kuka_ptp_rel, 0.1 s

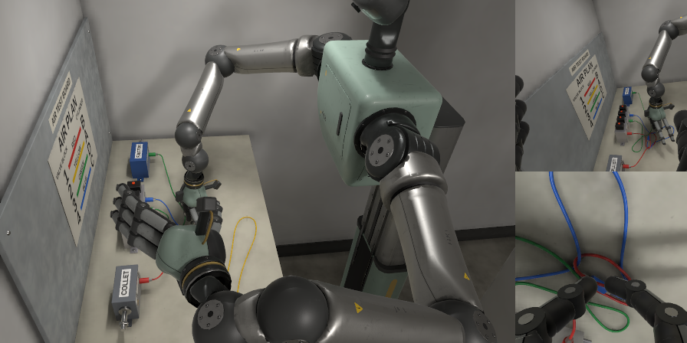R joints 76 33 -107 99 -62 -20 33, 490 -137 949, 10 5 -99, -50 87 -1, 6, tips 0 -13 145, 23 102 129, 0 11 146, -23 103 129. L joints 27 79 2 93 -59 62 130, 511 359 1484, 28 -96 -10, -91 -23 -34, 126, tips 0 76 145, 23 -74 147, 0 -74 147, -23 -74 147. Torso joints 937. Base. Camera 472 839 1939, -15 -76 -63, -99 15 5

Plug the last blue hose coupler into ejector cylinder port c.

R: PTP_REL {A1 1.19, A2 -0.85, A3 -1.41, A4 -1.05, A5 1.16, A6 1.78, A7 -5.07}
R: GRIP(6.1)
